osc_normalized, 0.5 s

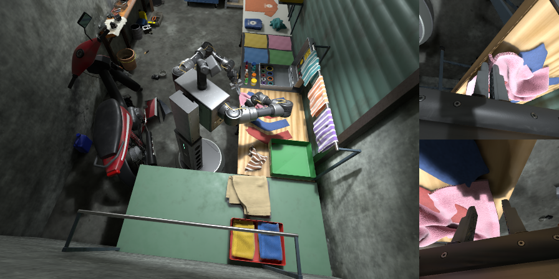R 433 -157 850, 26 28 -92, -86 50 -9, 42. L 552 17 845, 8 -49 -87, 84 -44 32, 4. Base. Camera -589 -667 2278, 36 32 -88, 70 -72 2

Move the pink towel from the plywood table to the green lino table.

[0.002, -0.007, -0.078, 0.000, 0.000, 0.000, 0.24, 0.000, 0.000, 0.000, 0.000, 0.000, 0.000, 0.95, 0.000, 0.000, 0.000]
